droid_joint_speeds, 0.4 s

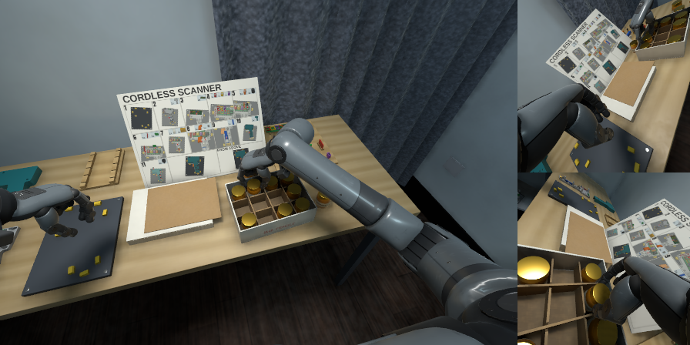R joints 27 36 -30 105 56 -71 -16, 571 -106 66, 0 -1 -100, 52 85 -1, 20, tips 17 22 123, 26 71 125, 6 45 63, -14 43 56. L joints 31 114 -50 137 82 -27 18, 466 305 164, -2 1 -100, -87 50 2, 20, tips 16 -29 123, 25 -65 125, 6 -65 125, -13 -40 67. Torso joints 658. Base. Camera 128 -18 612, 65 -15 -74, -22 -97 0

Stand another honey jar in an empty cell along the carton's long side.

[-0.01, -0.01, -0.02, -0.04, -0.01, 0.03, -0.02, 0.95, 0.000, 0.000, 0.000, 0.000, 0.000, 0.000, 0.000, 0.000, 0.000, 0.000, 0.000, 0.000, 0.00, -0.02, 0.00, -0.01, 0.00, -0.01, 0.00, 0.79, 0.000, 0.000, 0.000, 0.000, 0.000, 0.000, 0.000, 0.000, 0.000, 0.000, 0.000, 0.000, -0.001, 0.000, 0.000, 0.000]
